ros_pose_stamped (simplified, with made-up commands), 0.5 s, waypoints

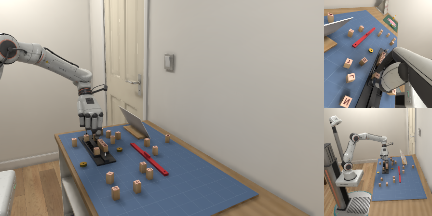R 525 227 55, -1 -2 -100, 10 -100 1, 5, tips 21 48 176, 23 84 178, 9 63 89, -14 60 80, -31 59 72. Base. Camera 344 -891 489, 41 87 -26, 91 -42 3
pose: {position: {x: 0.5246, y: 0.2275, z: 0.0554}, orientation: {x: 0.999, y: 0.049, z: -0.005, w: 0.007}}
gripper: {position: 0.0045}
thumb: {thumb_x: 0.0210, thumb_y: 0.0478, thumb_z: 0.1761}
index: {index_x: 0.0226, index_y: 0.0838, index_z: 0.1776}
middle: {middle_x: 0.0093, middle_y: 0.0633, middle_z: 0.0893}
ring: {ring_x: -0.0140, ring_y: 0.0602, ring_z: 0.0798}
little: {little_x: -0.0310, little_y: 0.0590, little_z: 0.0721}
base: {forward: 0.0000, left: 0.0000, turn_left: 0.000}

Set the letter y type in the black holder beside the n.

pose: {position: {x: 0.5246, y: 0.2275, z: 0.0534}, orientation: {x: 0.999, y: 0.053, z: -0.006, w: 0.010}}
gripper: {position: 0.0062}
thumb: {thumb_x: 0.0209, thumb_y: 0.0459, thumb_z: 0.1763}
index: {index_x: 0.0223, index_y: 0.0854, index_z: 0.1779}
middle: {middle_x: 0.0093, middle_y: 0.0633, middle_z: 0.0892}
ring: {ring_x: -0.0142, ring_y: 0.0605, ring_z: 0.0795}
little: {little_x: -0.0302, little_y: 0.0585, little_z: 0.0727}
base: {forward: -0.0005, left: 0.0005, turn_left: 0.000}
